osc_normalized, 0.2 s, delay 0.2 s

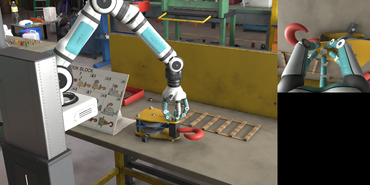R 433 -320 118, 0 0 -100, 62 79 0, 37, tips 0 -27 147, 25 -8 146, 15 21 146, -15 21 146, -25 -8 146. Base. Camera -907 -1144 833, 74 57 -35, 59 -80 -4

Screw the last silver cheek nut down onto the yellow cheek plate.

[0.000, 0.000, 0.000, -0.005, 0.002, 0.627, 0.53, 0.000, 0.000, 0.000, 0.000, 0.000, 0.000, 0.000, 0.000, 0.000, 0.000, 0.000, 0.000, 0.000, 0.000, 0.000, 0.000, 0.000, 0.000]
